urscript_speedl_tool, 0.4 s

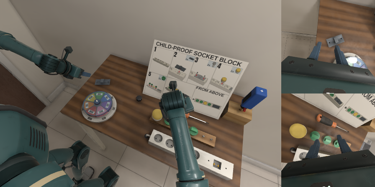R 159 561 288, 31 91 27, 92 -36 17, 54. L -307 577 543, 31 81 50, 85 -1 -52, 42. Base. Camera 692, -1 82 57, 100 1 0

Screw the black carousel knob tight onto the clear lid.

speedl(in_tool([0.092, -0.066, 0.008, 0.21, -0.05, -1.10]), a=5) # right
rq_move(139) # right
speedl(in_tool([0.110, -0.199, 0.053, 0.05, -0.01, -0.05]), a=5) # left
rq_move(159) # left
set_base([0.000, 0.000, 0.000])
